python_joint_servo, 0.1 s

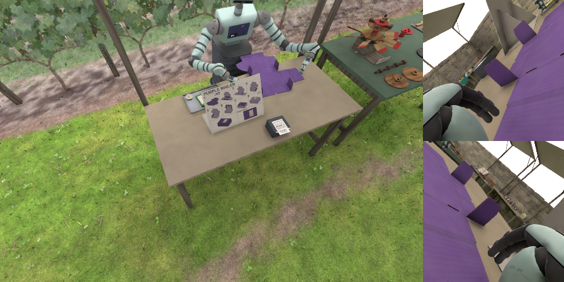R joints 47 53 -21 101 85 -56 4, 625 -180 816, 27 26 -93, 66 65 38, 47, tips 12 9 104, 18 69 105, 3 69 105. L joints 45 38 26 77 104 -103 -21, 627 383 817, 26 -27 -93, -65 66 -37, 47, tips 12 -9 104, 17 -69 106, 3 -69 105. Torso joints 126. Base. Camera 1732 -687 1964, -51 13 -85, 29 96 -3
right.servo_j([0.827, 0.917, -0.361, 1.757, 1.484, -0.979, 0.066])
right.gripper.move(0.047)
right.move_thumb(0.012, 0.009, 0.104)
right.move_index(0.018, 0.069, 0.105)
right.move_middle(0.003, 0.069, 0.105)
left.servo_j([0.785, 0.668, 0.453, 1.340, 1.818, -1.793, -0.364])
left.gripper.move(0.047)
left.move_thumb(0.012, -0.009, 0.104)
left.move_index(0.017, -0.069, 0.106)
left.move_middle(0.003, -0.069, 0.105)
torso.move(0.126)
base.move(0.000, 0.000, 0.000)

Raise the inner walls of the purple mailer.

left.servo_j([0.789, 0.669, 0.452, 1.331, 1.817, -1.792, -0.369])
left.move_index(0.018, -0.069, 0.106)
left.move_middle(0.004, -0.069, 0.105)
